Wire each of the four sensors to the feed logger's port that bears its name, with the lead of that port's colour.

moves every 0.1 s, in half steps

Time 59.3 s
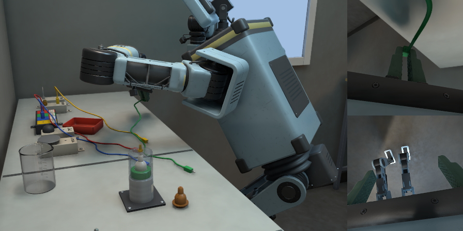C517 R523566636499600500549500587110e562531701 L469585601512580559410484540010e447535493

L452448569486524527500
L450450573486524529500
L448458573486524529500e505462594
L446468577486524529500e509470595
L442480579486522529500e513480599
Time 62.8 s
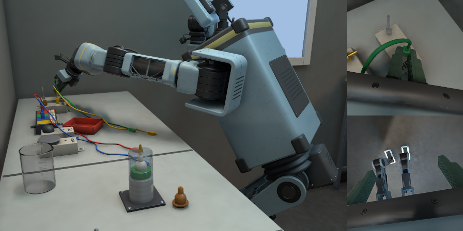C517 R523566636499600500549500587110e563531701 L369586628436571529541499591010e452542551

L496516502
L500514502
L500516500
L500516500
L500518498
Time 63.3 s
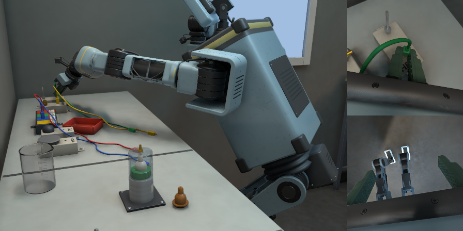C517 R524566636499600500549500587110e563531701 L368589628436570530541499591010e452545552

hold
hold
L500514498498500496500
L498520498496500494500
L498526498496500494500
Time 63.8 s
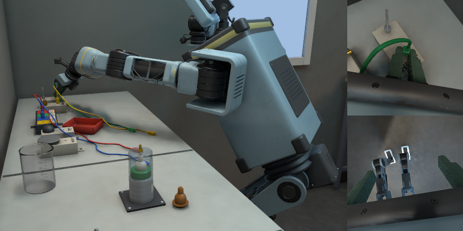C517 R524566636499600500549501587110e563531701 L368590628437572530541499591010e453546553

L500532498496500494500
L500530498
L498534498
L498534498496500494500
L498532498
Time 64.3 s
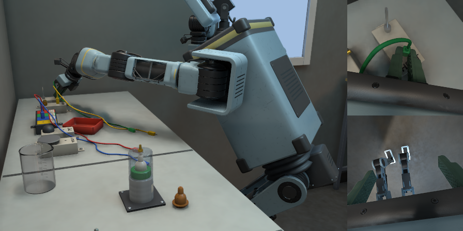C517 R524566636499600500549501587110e563531701 L368591628437572529541499591010e454547555

L498524498498500496500
L500516498500500498500
L500506498500500500500
L500500498500500500500
L500498498
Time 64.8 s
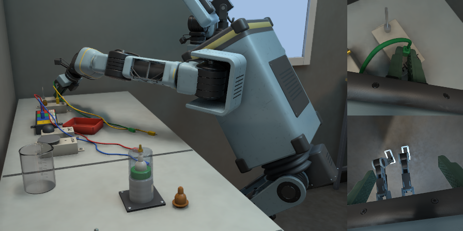C517 R523566636499600500549501587110e562531701 L368591628436571530541499591010e452546552

hold
hold
L500498498500500500518
hold
hold
hold
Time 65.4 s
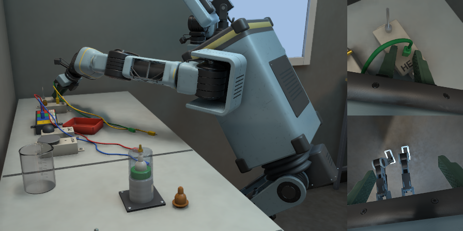C517 R523566636499600500549500587110e563531701 L368590628436571530541499591028e452546552

L504496498
L510488497
L521474489
L533462480498500496500
L540452464496500494500e485442441
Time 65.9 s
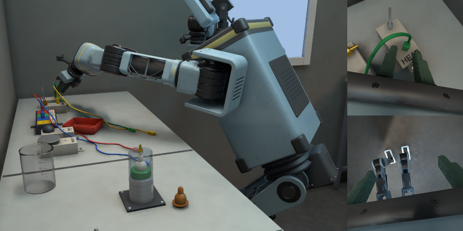C517 R523566636499600500549501587110e563531701 L373585626437572529541499591028e450539545

L543446448495500490500e488440431
L538444432495502488540e488444425
L533444420493502486540
L531448412493502484540
L531450410493502484540
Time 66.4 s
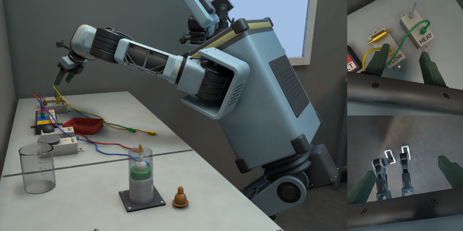C517 R523566636499600500549501587110e563531701 L383570607445579526542500591062e447525524

L529456405493502486540
L532464402491504485534
L532474398491504483500
L532482396493502484500
L532486394493502484500e519492415
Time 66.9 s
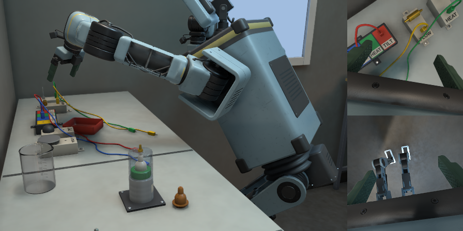C517 R523566636499600500549501587110e563531701 L391561580457587522545500589110e449521500

L532486394491502483500e519508417
L534484394491502485500e516522421
L534488392493502486500e516534423
L532484392493502484500e520530429
L532486392491502483500e522528437
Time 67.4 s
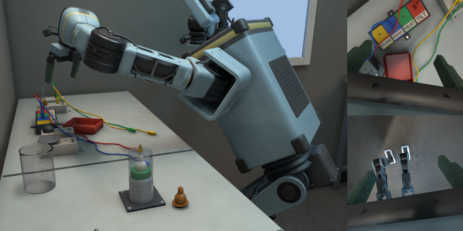C517 R523566636499600500549501587110e563531701 L400557552469594516546500589110e455526478

L532484394491504485500e525526439
L534486394493504486500
L532484398493502486500
L527486405493502486500
L522490425493502488500
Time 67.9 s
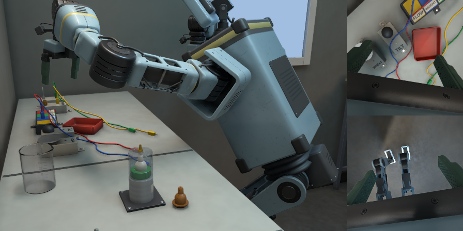C517 R524566636499600500549501587110e563531701 L408553524481598510549500587110e462532463

L515492449496500492500
L510496470498500496500
L505498488498500498500
L500500498
hold
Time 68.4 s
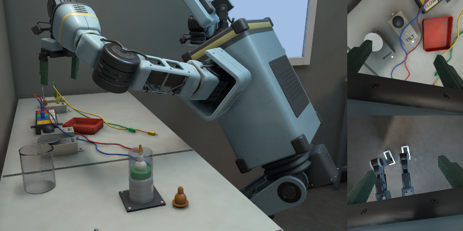C517 R524566636499600500549501587110e562531701 L410552517485598508549500587110e464533460

hold
L500500500 B500501504
B499505514
B499511527
B498517542
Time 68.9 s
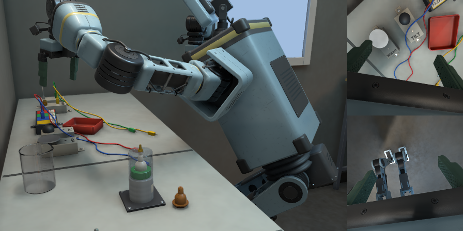C517 R520566633499600500545501589110e556531698 L412552509484599507545501589110e467533454

B498522554
B497525563
B497527569
B496529573
B496529573
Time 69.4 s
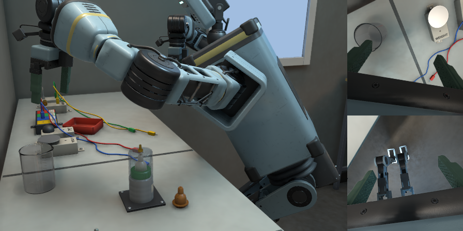C517 R499566605499600500523501597110e519531677 L423552458483599504523500597110e491533419

B497527570
B497525564
B497522555
B498517543
B499511530
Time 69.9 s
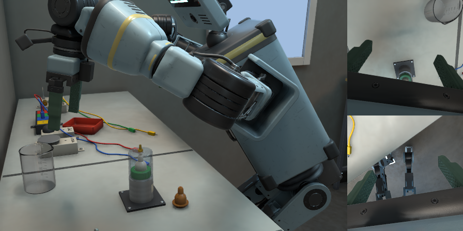C517 R487566574499600500500500600110e490531650 L446552415483598500501500600110e520533392

B500505515
hold
hold
hold
hold
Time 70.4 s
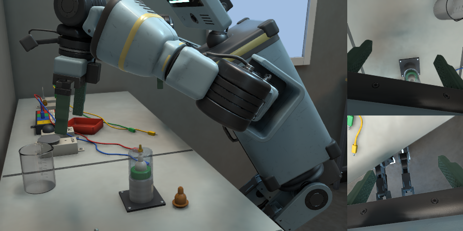C517 R486566572499600499498501600110e487531647 L449552411483598499498500600110e524533390

R498500498500500500460
R492502496498504496460
R484504491498508492460
R473506482497512488460
R461506474493516484460
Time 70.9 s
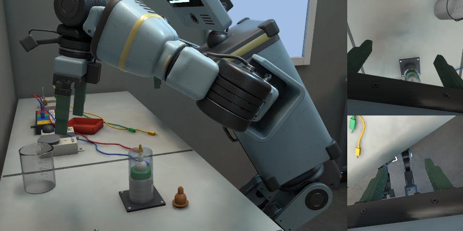C517 R482567569505600498503502600059e485533645 L449552411483599499498500600110e524533390

R454504467491520479468
R450502465491524477500
R448500465491524475500
R446500465489524475500e479510473
R448502465489524477500
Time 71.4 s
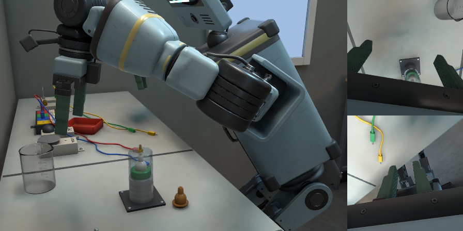C517 R469567560525596486525507596027e479537638 L449552411483598499498500600110e524533390

R452506467491526477500
R460514472491526475500
R467524476491524475500
R479534481491524477500
R487542485489524477500
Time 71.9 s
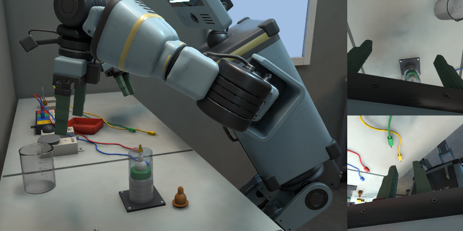C517 R459572553541587471548507587027e475544634 L449552411483599499498500600110e524533389

R491546489489524475500
R493548490491524475500
R491544487491522479500
R493538490491520481500
R494528494495516486500e504516506
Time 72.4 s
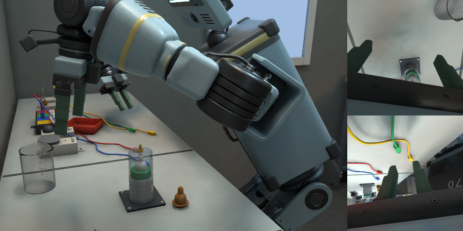C517 R456584550550574454566502575027e476555636 L449552411483599499498500600110e524533389

R496518496497510490500e504508506
R498506498
hold
hold
R500500500
R500502498500500500495
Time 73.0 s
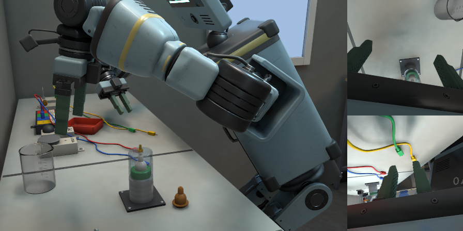C517 R456586550551571451570500572027e477556636 L449552411483598499498500600110e524533390

R504506494500498500500
R509514486500496500500
R515526477500494500500
R520536469500492500500
R522542467500490500500
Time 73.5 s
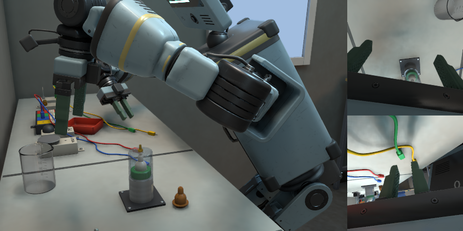C517 R459592545553571453567500575022e475559633 L449552411483599499498500600110e524533390

R522540469500492500500
R515534479500494500500
R509530488
R502522494
R502514498
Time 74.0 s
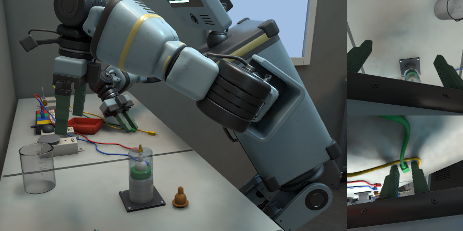C517 R462600540555571456563500578022e474563629 L449552411483599499498500600110e524533390

hold
hold
R500506500
R500504500500500500477
hold
hold
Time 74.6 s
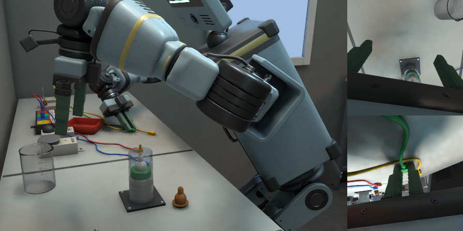C517 R462600539555570455563501578011e474564630 L449552411483599499498500600110e524533390

hold
R502502502502500500500
R502492502502498502500
R500480502502496506500
R492460504503494514500
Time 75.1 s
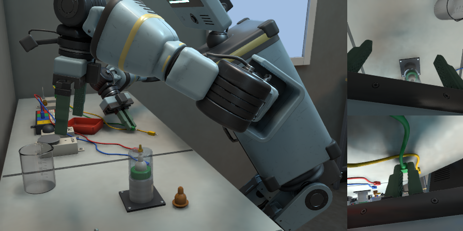C517 R462597540553573456562502579010e474562630 L449552411483599499498500600110e524533390

R484448505503490520500
R471442508505486526500e491446489
R461442512506484530500e493442490
R455442514506484532500e493444486
R449444515504484534500
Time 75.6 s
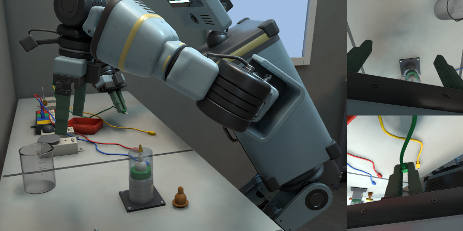C517 R452582543537587466549513586010e472549627 L449552411483599499498500600110e524533390

R445450517504482534500
R441458519506482532500
R435470520506484532500
R429480524504484534500
R426488526504484534500
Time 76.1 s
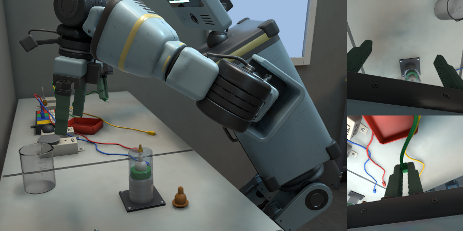C517 R435573549513596475528521594010e471540624 L449552411483599499498500600110e524533390

R422490528506484532500
R422492528506484532500e502484498
R422492528504484534500e504482502
R422492528504484534500
R422492528506484534500
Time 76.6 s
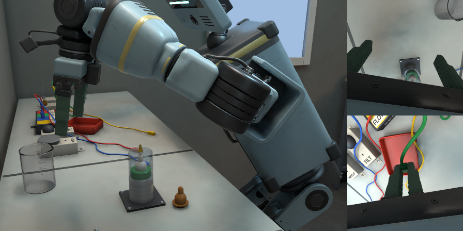C517 R414570556487597480507521597010e471537624 L449552411483599499498500600110e523534390

R420486526506484534500
R423492524504484532500
R427498520504484532500
R433504518504484534500
R443516511504484534500
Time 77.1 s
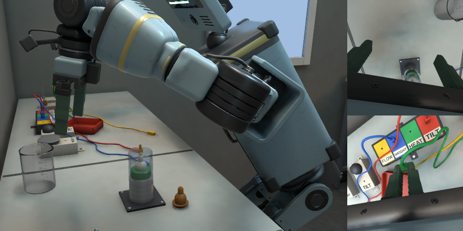C517 R394569562460590480486515598010e471538624 L449552411483599499498500600110e523534390

R452528503504484534500
R456538498506484534500
R460540496506484532500
R466540494504484530500
R470536494503486526500
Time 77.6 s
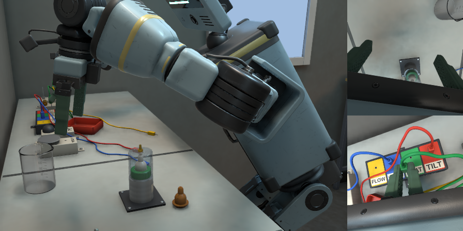C517 R383579561439576477469503595010e472546628 L449552411483599499498500600110e523534390

R478526497503490520500
R486516499501494512500
hold
R500502498500500502500
hold
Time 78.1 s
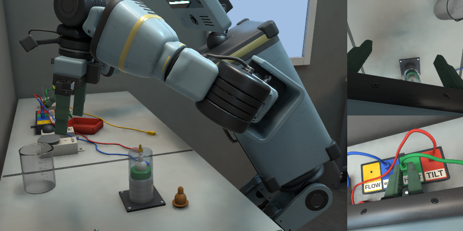C517 R381582561434571475465500594010e472549629 L449552411483599499498500600110e523534390

R500500500
hold
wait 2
R498500502
hold
hold
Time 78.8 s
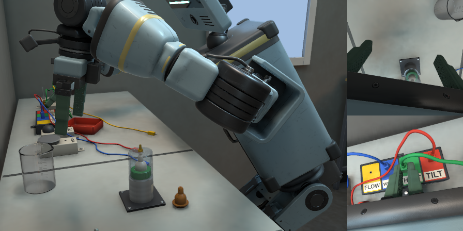C517 R381582561434571475465500594010e472549629 L449552411483599499498500600110e523534390

hold
R494502500
R488506499
R480512499
R478514501
R484516501
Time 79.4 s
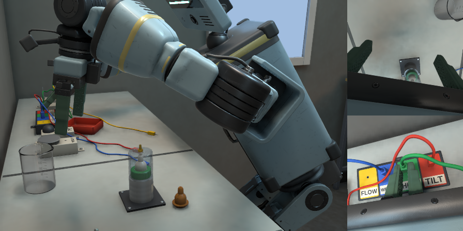C517 R377584561434571475465500594010e471550626 L449552411483599499498500600110e523534390

R492516500
R498516500
R500514500
R500514500
R500514500
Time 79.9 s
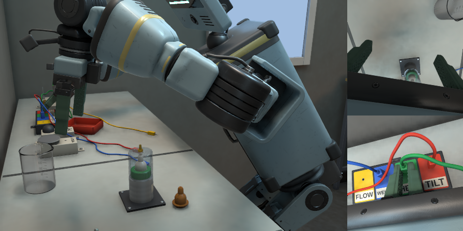C517 R376588561433570475465500594010e471552626 L449552411483598499498500600110e523534390

hold
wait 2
R500514500502500496500
R500520498502500494500
R500526498502500494500
R500532500502498494500
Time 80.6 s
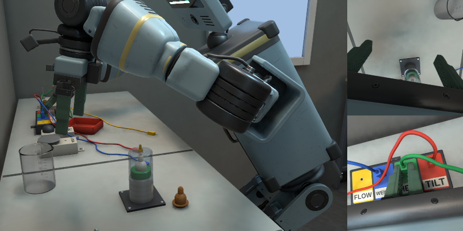C517 R376589561434571476465499594010e471553625 L449552411483598499498500600110e523534390

R500534500
R500532500502500494500
hold
hold
R500524500500500496500
R500514500500500498500
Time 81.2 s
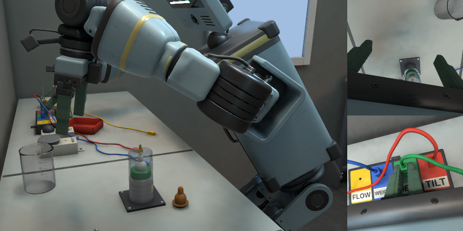C517 R376590561434571476465499594010e471553625 L449552411483598499498500600110e524534390

R502504500500500500500
R502498500
R502496500498500500500
hold
hold
